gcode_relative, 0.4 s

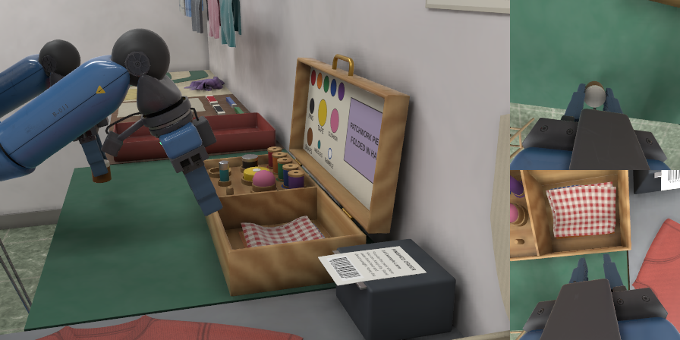R 524 -274 878, 34 3 -94, 9 -100 0, 32. L 342 100 832, 22 0 -97, 0 -100 0, 36. Base. Camera 453 -1056 1177, 17 94 -31, 98 -19 -3

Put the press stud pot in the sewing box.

T2 G91 G1 X64.5 Y-19.8 Z36.0 A0.0 B0.0 C0.0 S0.2
